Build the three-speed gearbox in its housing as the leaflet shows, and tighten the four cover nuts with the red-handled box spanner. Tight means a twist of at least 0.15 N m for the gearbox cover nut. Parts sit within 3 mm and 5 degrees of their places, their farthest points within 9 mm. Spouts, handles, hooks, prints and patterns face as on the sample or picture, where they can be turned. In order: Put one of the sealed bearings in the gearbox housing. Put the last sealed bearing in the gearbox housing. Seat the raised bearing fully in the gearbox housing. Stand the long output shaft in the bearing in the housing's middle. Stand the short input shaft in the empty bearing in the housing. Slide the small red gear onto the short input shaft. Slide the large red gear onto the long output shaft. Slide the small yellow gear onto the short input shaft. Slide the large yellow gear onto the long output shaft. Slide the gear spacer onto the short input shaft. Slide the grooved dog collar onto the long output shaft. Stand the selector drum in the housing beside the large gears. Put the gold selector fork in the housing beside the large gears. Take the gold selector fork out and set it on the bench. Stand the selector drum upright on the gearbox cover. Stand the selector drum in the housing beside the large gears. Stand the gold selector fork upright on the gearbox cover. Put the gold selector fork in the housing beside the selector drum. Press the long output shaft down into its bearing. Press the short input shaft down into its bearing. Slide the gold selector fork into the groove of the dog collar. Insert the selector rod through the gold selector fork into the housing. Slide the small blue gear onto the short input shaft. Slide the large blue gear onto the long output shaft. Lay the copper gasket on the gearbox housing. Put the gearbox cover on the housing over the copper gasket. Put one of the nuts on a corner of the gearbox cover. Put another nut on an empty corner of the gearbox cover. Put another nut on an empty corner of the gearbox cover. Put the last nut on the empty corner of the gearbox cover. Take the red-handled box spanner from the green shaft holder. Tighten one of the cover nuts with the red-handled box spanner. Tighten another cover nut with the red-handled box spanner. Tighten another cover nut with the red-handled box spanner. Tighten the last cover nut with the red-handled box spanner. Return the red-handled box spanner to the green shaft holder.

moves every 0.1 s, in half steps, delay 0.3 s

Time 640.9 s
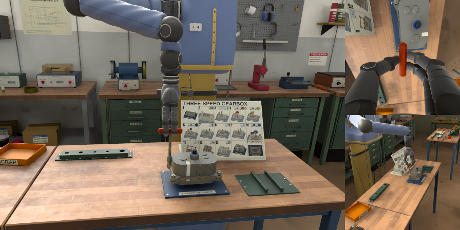C518 R502588475502600495498495400012t500483676i515517678m485518677e408471526

R499480503498480501500e495486503
R502482503500468500500e495486503
R504490502500454500500e497490502
R503496501500432500500e497490502
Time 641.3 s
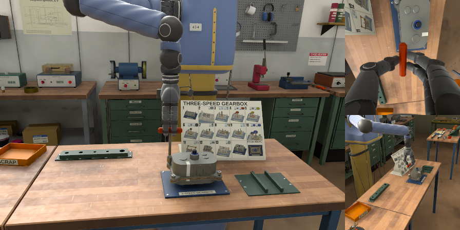C518 R502587474502600495502495400012t500483676i515517678m485518677e408471526

R501496502500416500500
R501498502500408500500
R503496501500404500500e502484499
R502496503500406500500
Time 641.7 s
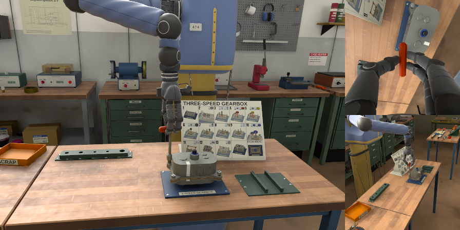C518 R502586474504600497542495409012t500483676i515517678m485518677e408468526

R502494503498406501500e513480494
R502496503498406501500
R503496501500406500500e516480492
R501498502501404502500
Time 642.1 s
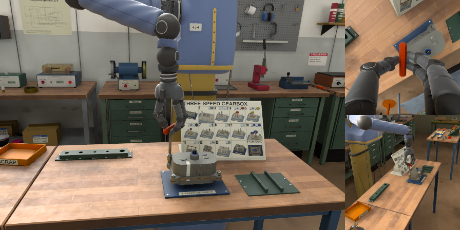C518 R502586475506600500591495459012t500483676i515517678m485518677e408464526

R503496501500404500500
R504494502500404500500e520478490
R502496503500402500500
R504496502498400501500e530468488
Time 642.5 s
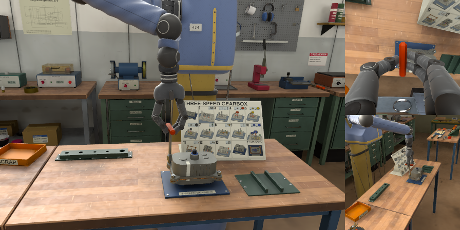C518 R502586474504600503596495528012t500483676i515517678m485518677e411459524

R504496502498400501500
R504494502500402500500
R502496503500400500500e527474490
R501498502498400501500
